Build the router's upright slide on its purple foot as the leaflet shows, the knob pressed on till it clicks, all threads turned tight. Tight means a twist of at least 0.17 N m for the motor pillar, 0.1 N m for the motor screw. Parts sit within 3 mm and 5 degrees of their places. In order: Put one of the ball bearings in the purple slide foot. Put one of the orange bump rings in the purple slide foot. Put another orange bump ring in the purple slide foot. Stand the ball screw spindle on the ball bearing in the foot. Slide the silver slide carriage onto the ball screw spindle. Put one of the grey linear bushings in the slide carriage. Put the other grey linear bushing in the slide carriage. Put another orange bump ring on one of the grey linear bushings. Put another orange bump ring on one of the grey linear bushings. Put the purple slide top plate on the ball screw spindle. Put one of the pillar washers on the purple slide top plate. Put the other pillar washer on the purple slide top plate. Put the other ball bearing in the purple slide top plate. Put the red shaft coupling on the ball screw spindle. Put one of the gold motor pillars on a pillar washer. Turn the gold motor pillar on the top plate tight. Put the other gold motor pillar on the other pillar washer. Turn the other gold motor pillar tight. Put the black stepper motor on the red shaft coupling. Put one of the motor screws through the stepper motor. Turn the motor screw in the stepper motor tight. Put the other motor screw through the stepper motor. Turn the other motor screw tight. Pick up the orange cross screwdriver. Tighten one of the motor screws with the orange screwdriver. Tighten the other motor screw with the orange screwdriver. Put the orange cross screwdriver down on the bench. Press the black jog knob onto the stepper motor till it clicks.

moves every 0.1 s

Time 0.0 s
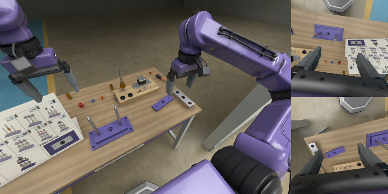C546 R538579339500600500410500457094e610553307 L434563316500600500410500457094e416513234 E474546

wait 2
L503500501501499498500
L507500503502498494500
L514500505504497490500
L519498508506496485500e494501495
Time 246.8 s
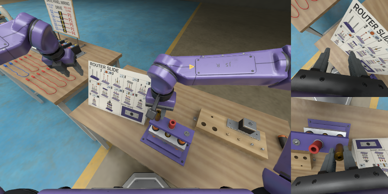C550 R516600311500600500405500532023e596533289 L420583358494594534598500518051e383539266 E500550

R500500499500581500500
R500500500500581500500
R500500500500581500500
R499500500500581499500
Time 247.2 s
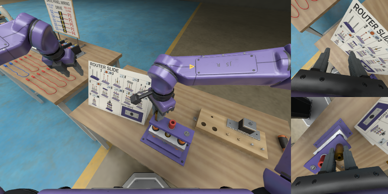C550 R516600311500600500460500592023e595532289 L420583358494594534598500518051e383540266 E500550

R499500500500580499500
R499500500500580499500
R499500500500580499500
R499500500500581499500
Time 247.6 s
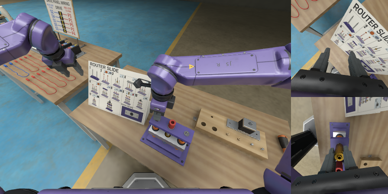C550 R516601311500600500541500591023e595531288 L420583358494594534598500518051e383540266 E500550

R499500500500581499500e497493496
R499500500500581499500
R500500500500581499500
R500500500500581499500
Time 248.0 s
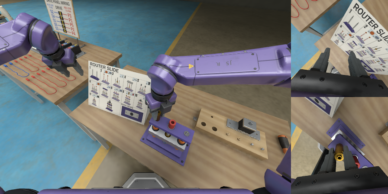C550 R516601311500600500595500531023e594529287 L420583358494594534598500518051e383540266 E500550

R500500501500581500500
R500500501500581499500
R500500501500581499500
R500500501500581499500
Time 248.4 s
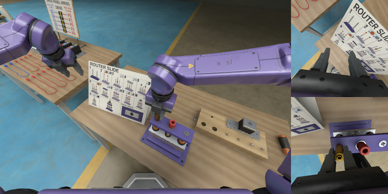C550 R516601311500600500587500450023e594528286 L420583358494594534598500518051e384540266 E500550

R500500501500581499500e495490494
R500500500500580499500
R500500500500580499500
R500500500500580499500
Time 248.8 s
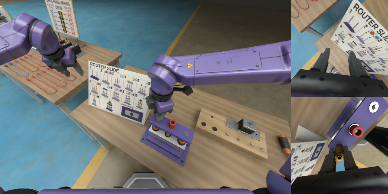C550 R515601311500600500522500402023e592526284 L420583358494594534598500518051e383540266 E500550

R500500500500577499500
R500500500500558499500
hold
R500500500500516500500
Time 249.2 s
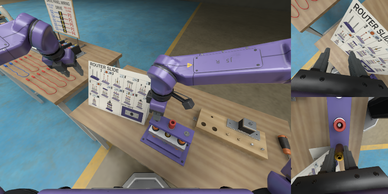C550 R515601311500600500464500407023e591524283 L420583358494594534598500518051e383540266 E500550

hold
hold
hold
hold
R500500500500500500510
